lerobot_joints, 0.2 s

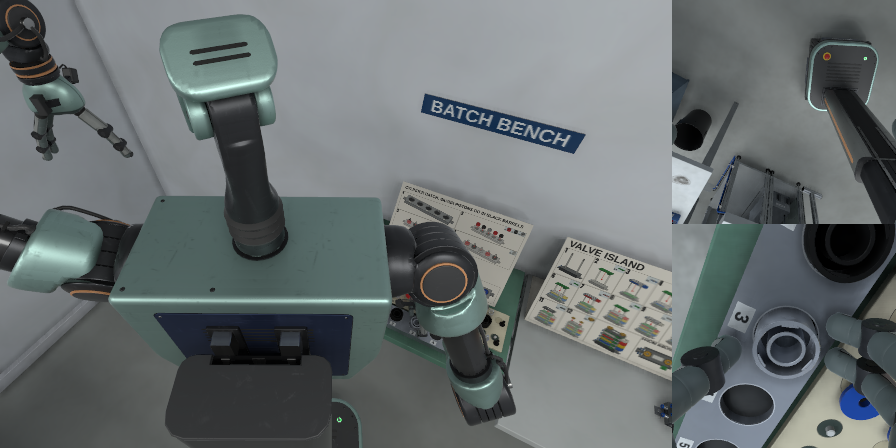R joints -24 24 103 23 -77 3, 283 -351 842, 1 0 -100, 100 4 1, 50, tips 0 -34 145, 12 33 146, -12 33 146. L joints 18 131 117 -46 90 -70, 339 392 1446, 0 0 -100, 0 -100 0, 126, tips 0 75 145, 12 -74 147, -12 -74 147. Torso joints 902. Base. Camera -235 -92 1882, 66 0 -75, 0 -100 1
{"right_j1.pos": -24.2, "right_j2.pos": 24.0, "right_j3.pos": 102.5, "right_j4.pos": 22.5, "right_j5.pos": -76.6, "right_j6.pos": 2.9, "right_grip.pos": 39, "right_thumb_x.pos": 0.0, "right_thumb_y.pos": -34.2, "right_thumb_z.pos": 144.9, "right_index_x.pos": 11.5, "right_index_y.pos": 32.6, "right_index_z.pos": 146.2, "right_middle_x.pos": -11.5, "right_middle_y.pos": 32.5, "right_middle_z.pos": 146.4, "left_j1.pos": 18.0, "left_j2.pos": 131.3, "left_j3.pos": 116.8, "left_j4.pos": -45.5, "left_j5.pos": 89.6, "left_j6.pos": -70.2, "left_grip.pos": 100, "left_thumb_x.pos": 0.0, "left_thumb_y.pos": 75.2, "left_thumb_z.pos": 145.4, "left_index_x.pos": 11.5, "left_index_y.pos": -74.1, "left_index_z.pos": 146.5, "left_middle_x.pos": -11.5, "left_middle_y.pos": -74.1, "left_middle_z.pos": 146.5, "t1.pos": 902.5, "forward.pos": 0.0, "left.pos": 0.0, "turn_left.pos": 0.0}

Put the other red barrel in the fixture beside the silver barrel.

{"right_j1.pos": -24.9, "right_j2.pos": 25.8, "right_j3.pos": 105.7, "right_j4.pos": 23.8, "right_j5.pos": -78.7, "right_j6.pos": 4.6, "right_grip.pos": 40, "right_thumb_x.pos": 0.0, "right_thumb_y.pos": -34.5, "right_thumb_z.pos": 144.9, "right_index_x.pos": 11.5, "right_index_y.pos": 32.8, "right_index_z.pos": 146.2, "right_middle_x.pos": -11.5, "right_middle_y.pos": 32.8, "right_middle_z.pos": 146.3, "left_j1.pos": 18.0, "left_j2.pos": 131.3, "left_j3.pos": 116.8, "left_j4.pos": -45.5, "left_j5.pos": 89.6, "left_j6.pos": -70.2, "left_grip.pos": 100, "left_thumb_x.pos": 0.0, "left_thumb_y.pos": 75.2, "left_thumb_z.pos": 145.4, "left_index_x.pos": 11.5, "left_index_y.pos": -74.1, "left_index_z.pos": 146.5, "left_middle_x.pos": -11.5, "left_middle_y.pos": -74.1, "left_middle_z.pos": 146.5, "t1.pos": 902.5, "forward.pos": 0.0, "left.pos": 0.1, "turn_left.pos": 0.0}
